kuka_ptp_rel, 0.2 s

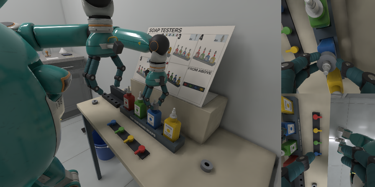R joints 122 67 -86 132 -63 79 70, 295 -122 275, -1 0 -100, -96 -29 1, 49, tips 0 -33 145, 12 32 147, -12 32 146. L joints 104 12 -82 58 -82 84 63, 488 -106 144, -1 0 -100, 100 -6 -1, 26, tips 0 21 145, 12 -21 146, -12 -22 146. Torso joints 480. Base. Camera 205 -490 427, 43 78 -44, 87 -48 0

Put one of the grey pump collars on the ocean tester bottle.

R: GRIP(48.8)
L: PTP_REL {A1 -0.25, A2 -0.57, A3 0.68, A4 -0.79, A5 -0.76, A6 0.72, A7 -25.83}
L: GRIP(11.0)
